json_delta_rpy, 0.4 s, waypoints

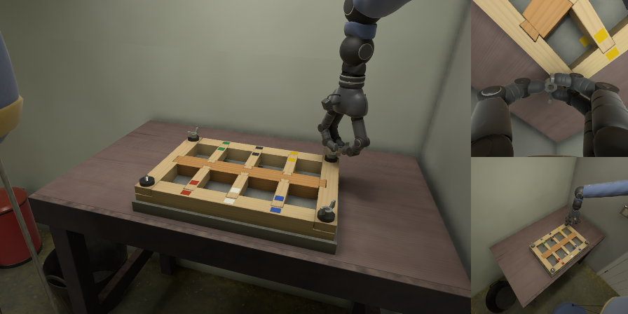R 657 -659 127, -2 -2 -100, 85 53 -3, 11, tips 0 -19 158, 15 14 159, -15 15 160. Base. Camera -166 -458 499, 89 9 -45, 12 -99 3

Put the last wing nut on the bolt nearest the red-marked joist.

{"arm": {"position": {"x": -33.2, "y": 102.8, "z": 0.2}, "rotation": {"roll": 1.7, "pitch": -0.5, "yaw": 26.2}, "grip": 0.00, "thumb": {"thumb_x": 0.0, "thumb_y": 6.5, "thumb_z": -3.4}, "index": {"index_x": 0.0, "index_y": -5.9, "index_z": -3.2}, "middle": {"middle_x": 0.0, "middle_y": -8.0, "middle_z": -4.1}}}
